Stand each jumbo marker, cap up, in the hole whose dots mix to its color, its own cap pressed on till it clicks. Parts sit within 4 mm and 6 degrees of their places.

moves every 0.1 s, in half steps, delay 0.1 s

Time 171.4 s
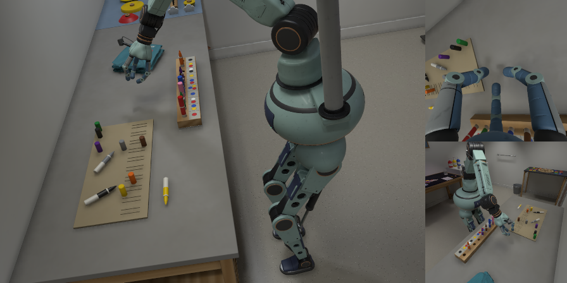C540 R388702598456587477563548562030t500477646i520512647m480512647e473593577

R415514403507514483500
R418516405509514484500
R418522403509514487500
R418526405511516488500
R427532417513516489500
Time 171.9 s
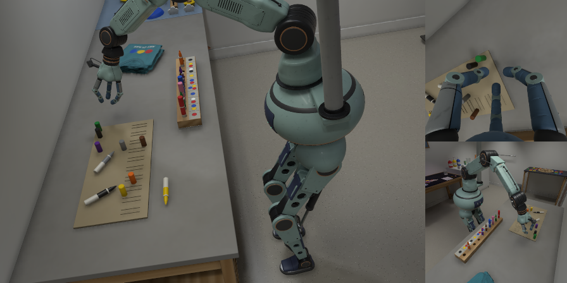C540 R365708572467594490576533556030t500477646i520512647m480512647e460607560

R442536433513518489500
R465538460511516491500
R485536484510512493500
R497522498505506496500
hold
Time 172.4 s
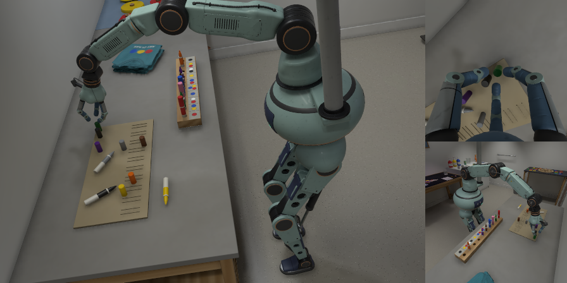C540 R357717563475597502585521549030t500477646i520512647m480512647e453624552

hold
hold
hold
R500514503
R500528503
R500534500
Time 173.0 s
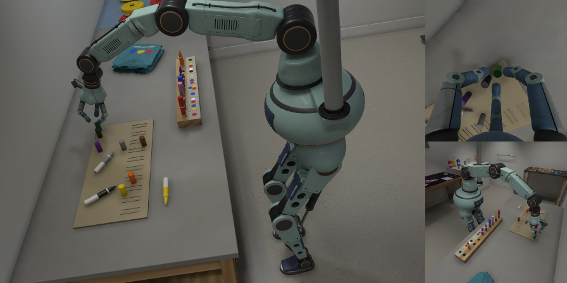C540 R357719563474597502585521549030t500477646i520512647m480512647e453626552

R498528499t500504500i495497499m505497499
R500520500
R500512500t500504500i495497500m505497500
Rt500504500i496498500m504498500
R500502500t500504500i496498500m504498500
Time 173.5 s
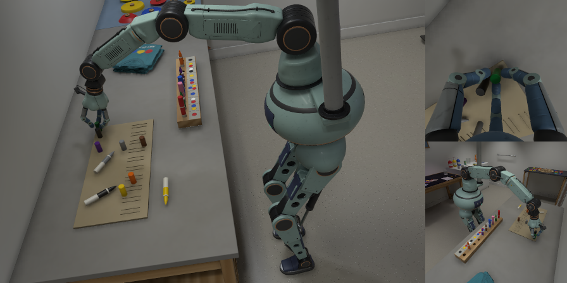C540 R357724563474597502584522549020t500481646i515509647m485509647e452629552

Rt500504500i496497500m505497500
Rt500505498i493496496m507496496
Rt500514492i481489487m519489487
Rt500523486i471484477m529483477
R500498500t500524485i470483476m530483476
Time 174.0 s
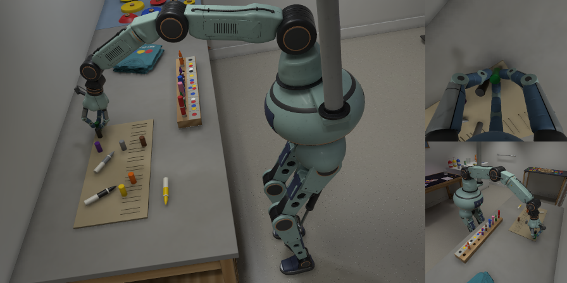C540 R357724563474597502584522549013t500484646i512507645m488507646e452629552

R504484501i471483477
R513466502501498498500i472483478
R536450504500490497500m529482476
R561446508501482496500
R588442512502476494500
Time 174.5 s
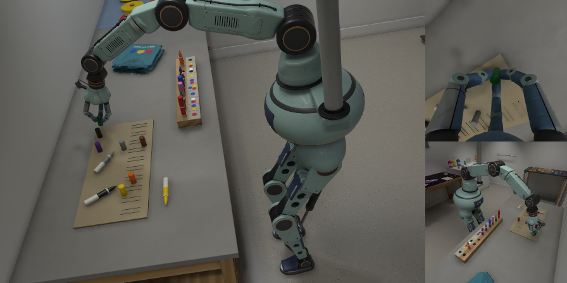C540 R365715564476597500581520555013t500485645i512507645m488507646e456614553

R611442514500472493500
R623448518500470493500
R626454518501470491500
R627456519501470491500
R626460518500470493500
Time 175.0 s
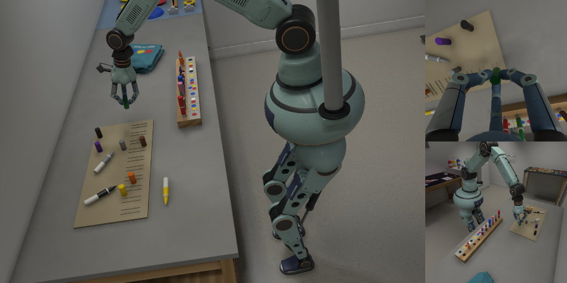C540 R397702568481598496565515575013t500485645i512507645m488507646e473584555

R626464518502470494500
R627464519502470494500
R627466519502470494500
R625468519502470494500
R609480517502470494500
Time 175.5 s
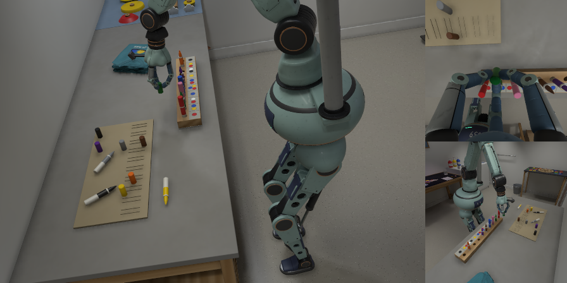C540 R431692572486599493542512590013t500485645i512507645m488507646e494566556

R585494515500472493500
R546512509499476494500
R512526504500484497500
R497522500500492497500
hold
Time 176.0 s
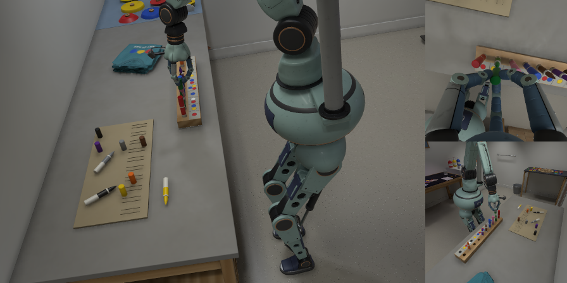C540 R442695574490599491526511596013t500485645i512507645m488507646e497564557

hold
hold
hold
hold
R498512499
R497524498500500497500
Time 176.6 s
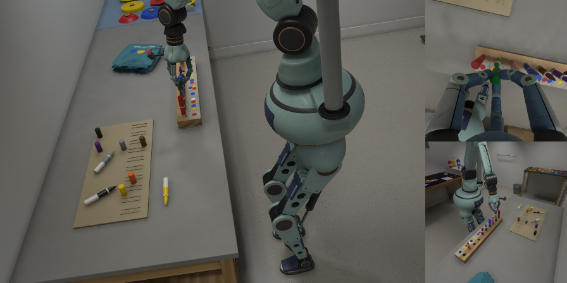C540 R442695574491599491526511596013t500485645i512507645m488507646e496565558

R497528498
R498526499
R500524500
R502522501
R500518500
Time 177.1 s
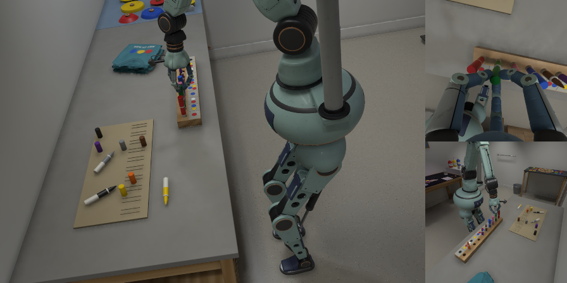C540 R442702574492599491526511596013t500485645i512507645m488507646e491568559

R499514502
R500512500t500522487m530482475
R500512500
R500510500
R500512500
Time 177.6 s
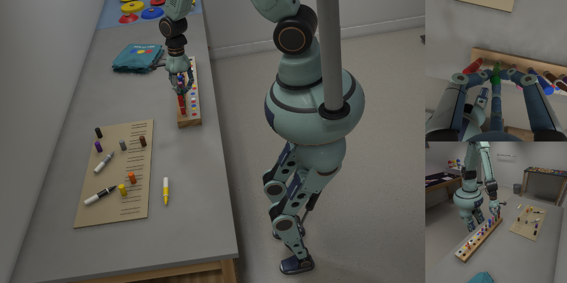C540 R442705574492599491526511596012t500485645i512507645m488507646e489570560

hold
hold
R501504498t500518491i478488486m523486484
R501500498t500506497i492496496m508495496
R500500500t500499500i501500500m499500500
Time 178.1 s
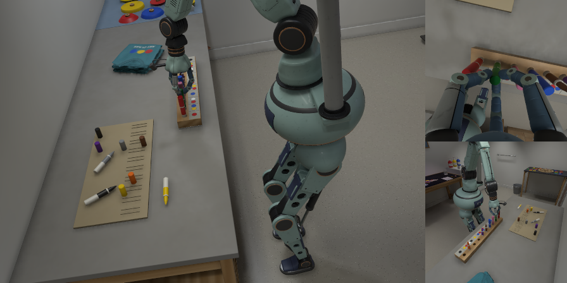C540 R442705574492599491526511596013t500483646i512507645m488507646e489570560

R500500500t500497500i502501500m498502500
R500498500t500497500i503501500m498502500
R498492499
R493476492499500502500i501501500
R484462481499502502500i502502500m497501500
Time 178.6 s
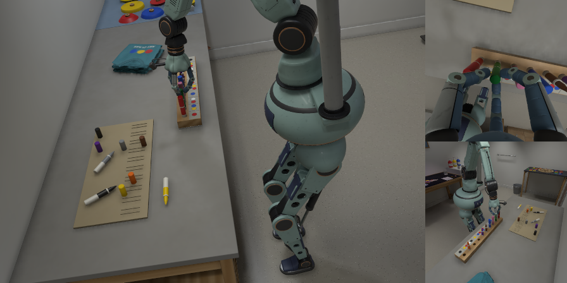C540 R441703573491599491526511596020t500480646i515508645m485509646e491568559

R460464456500506500500i503502500m497502500
R437476430500510500500t500499501i503502501m497502501
R425494416500514497500m498501501
R422506416501516496500t500499501
R424516417502518494500t500499500m499500500
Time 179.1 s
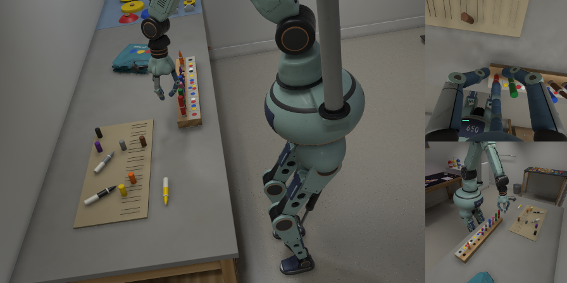C540 R425698556492599492535510593026t500479647i518510646m482511647e486570550

R425522416502518494500i501501500
R427532417502518497500
R432544423504518495500
R448560442506520495500
R464568461506520495500
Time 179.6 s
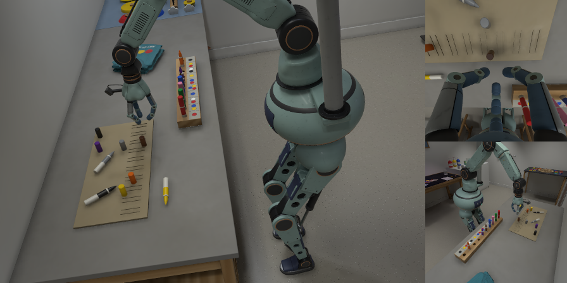C540 R407709536498600497552503586028t500478646i519511646m481511647e471586539

R481558481505516496500
R496542495504510498500
R502522501
hold
R500500500
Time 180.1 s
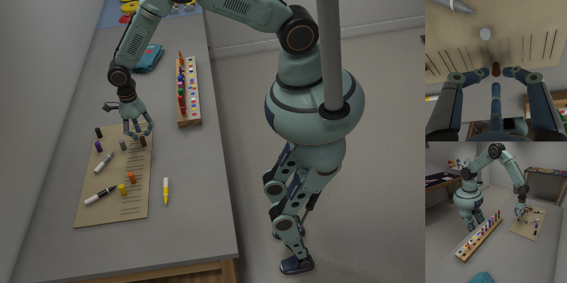C540 R404718533500600500559500581028t500478646i519511646m481511647e465594537

hold
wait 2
R502510501
R503520500498502499500
R503526500
R500524500500500500500t500505500i496498500m504497500
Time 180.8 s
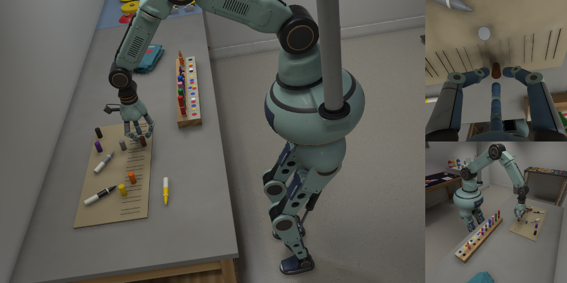C540 R405722533501600500559500581028t500478646i519511646m481511647e464596537

R500516500
R500508500t500505500m505498500
Rt500505500i496498500m505498500
Rt500505500i496498500m505498500
Rt500501500i500499500m501499500
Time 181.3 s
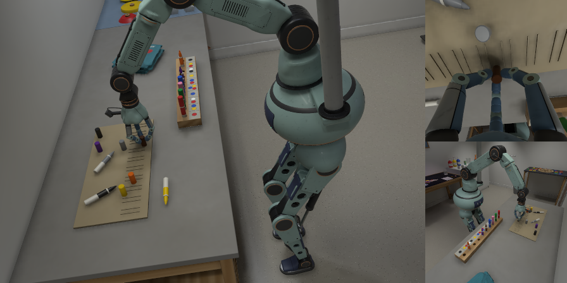C540 R405724533500600500559500581016t500485647i515509647m486508648e463597537

R500502500t500509495i488493493m513492492
Rt500519489i477486484m524486483
Rt500525484i469482476m531482475
R500496500
R500482500
R502464507
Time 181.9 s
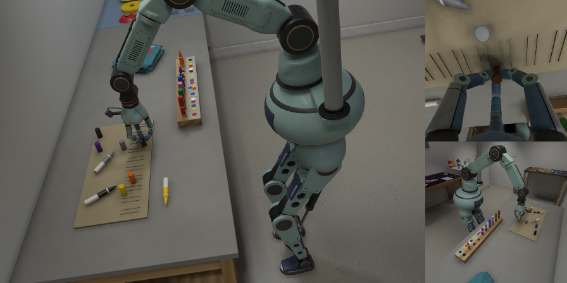C540 R405723533500600500559500581012t500486646i513508646m489507646e464596537

R510446524i471482477
R521436545
R533434574
R542438595500498500500
R547446606
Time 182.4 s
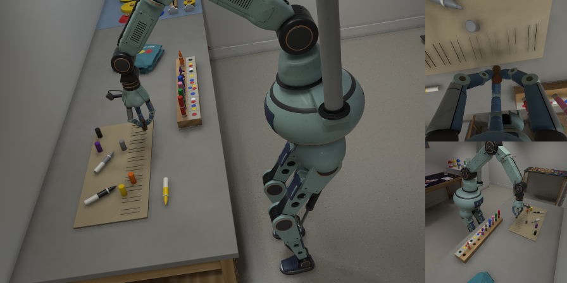C540 R410708546500600500559500581012t500486645i514508646m489507646e473582545

R549452610
R547458611
R549462613
R551466614
R551468614
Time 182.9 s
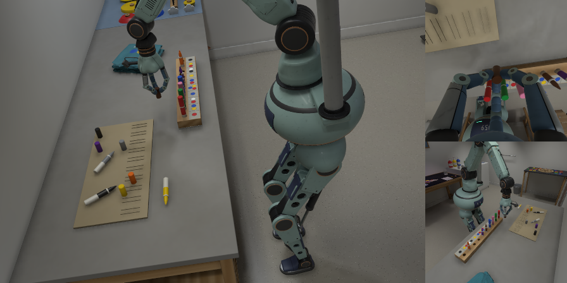C540 R424696576499600499558501581012t500486645i514508646m489507646e485572558

R551472617502500497500
R549478613
R545490602
R536500586
R522516551
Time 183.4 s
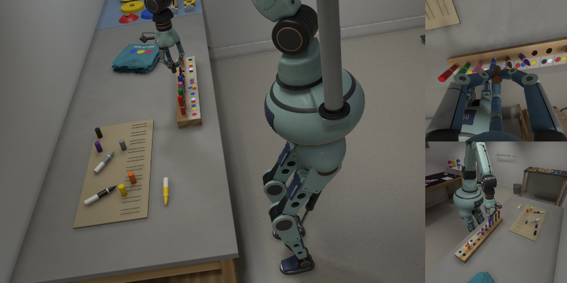C540 R438690605500600500558500581012t500486645i514508646m489507646e492571570

R509528519500500500500
R500522503
R500508500
hold
hold
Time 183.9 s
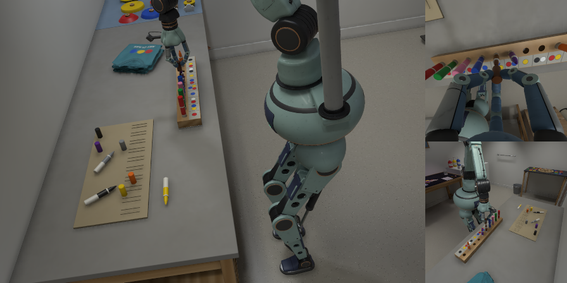C540 R440694609500600500558500581012t500486645i514508646m489507646e490572572

hold
R498512499
R498524496503498500500
R500528497
R498524499502500501500
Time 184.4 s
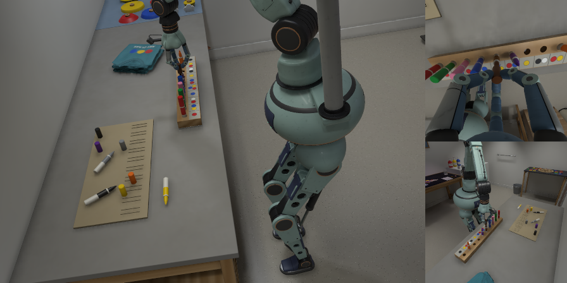C540 R439698609501600501557499582012t500486645i514508646m489507646e489574572

R500522500
R500522500i471481477m529484477
R500518500
R500514500
R500512500
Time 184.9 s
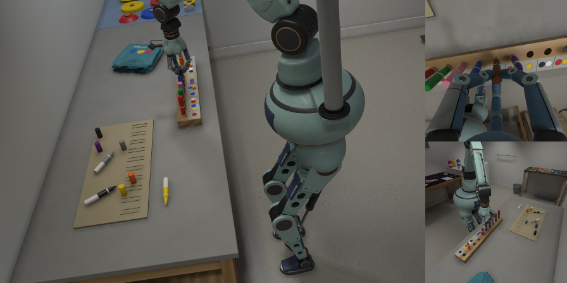C540 R439704609500600501558499582012t500486645i514508646m489507646e486577574

R500510500
R500510500
R500512500
R500512500
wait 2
R501504498t500512494i484490491m515491491
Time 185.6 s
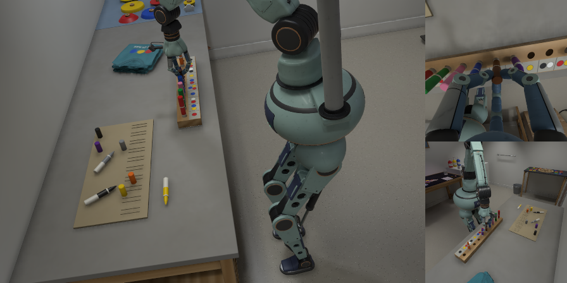C540 R439705609500600501558499582012t500487645i514508645m489507645e486577574

R501500498t500499500i499500500m501500500
R500500500t500498500i502501500m498501500
R500500500t500496500i503502500m497502500
R500498500t500495500i504503500m494503500
R498492499t500494500i505503500m493504500
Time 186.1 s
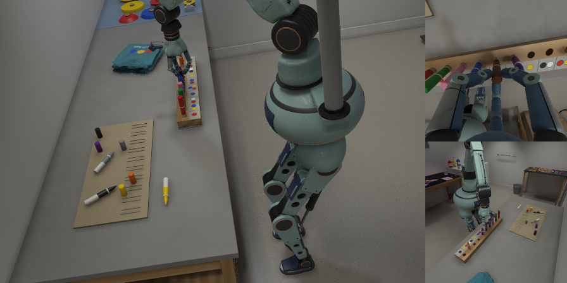C540 R439704609500600501558499582019t500483646i517510646m486509646e486577574

R495474496t500496501i503501501m495502501
R488456486
R459454458499498504500
R430462427
R413480409499498504500t500499500
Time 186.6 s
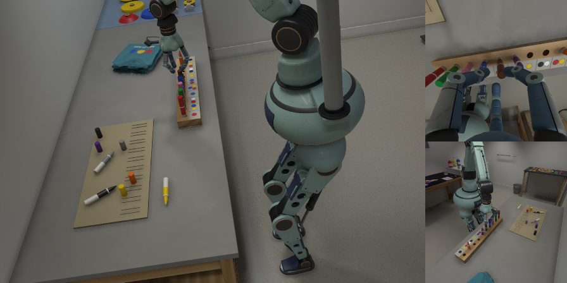C540 R433696603498600501557500582029t500478647i520511647m480511647e487573567

R410498407498496506500
R410508407498496506500
R410514407498498506500
R410516407498498506500
R410520407498498506500
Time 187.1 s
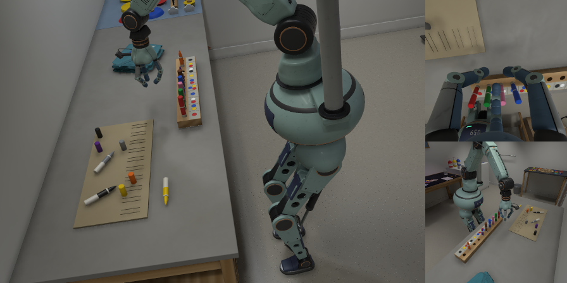C540 R408696577494600500555503584030t500477647i520511647m480511647e476581557

R410522407497498508500
R411526408497496508500
R411528408499496509500
R413530409500498507500
R410534407500498507500
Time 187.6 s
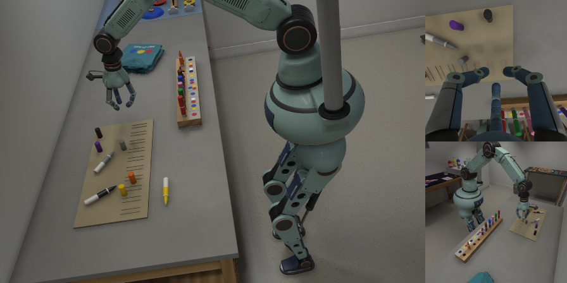C540 R383702552489599499552507585030t500477647i520511647m480511647e463597546

R414540410499498509500
R427546424499498509500
R444546444500498507500
R468544469
R488538489499500504500
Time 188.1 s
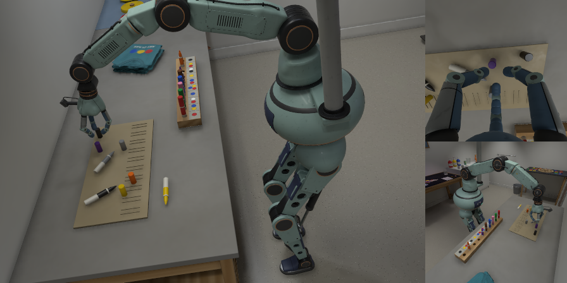C540 R364713532484599499551509586030t500477647i520511647m480511647e454619537

R497522500
hold
R502502501
hold
hold
